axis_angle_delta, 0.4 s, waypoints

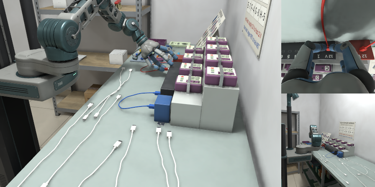R 523 384 853, 70 -5 -71, 55 67 49, 76, tips 0 -18 156, 17 0 156, 0 77 159, -87 0 158. Base. Camera 743 -795 1276, -26 86 -44, 96 28 -1

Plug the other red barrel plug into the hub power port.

position: 0.3 0.0 0.1; rotation: 0.25 -0.32 0.91 0.1; gripper: 6.1; thumb: 0.0 1.6 -0.8; index: -2.4 0.0 -1.6; middle: 0.0 0.0 0.0; ring: 0.0 0.0 0.0
base: 0.0 0.0 0.0
